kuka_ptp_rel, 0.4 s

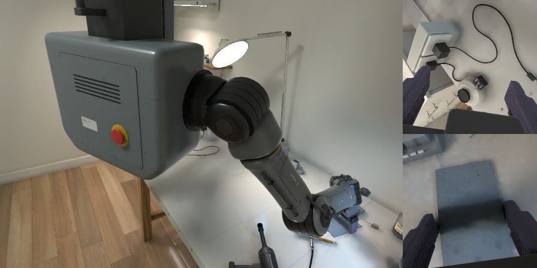R joints 18 29 3 60 -30 -58 -120, 554 -540 767, 29 -24 -93, -64 -77 0, 82. L joints 14 3 -1 106 -15 -81 -73, 609 233 994, 63 0 -78, -78 1 -63, 94. Torso joints 560. Base. Camera -397 -425 1496, 77 45 -44, 53 -85 5

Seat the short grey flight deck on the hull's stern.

R: PTP_REL {A1 -0.12, A2 -0.04, A3 0.29, A4 0.66, A5 -0.42, A6 -0.55, A7 0.28}
R: GRIP(76.0)
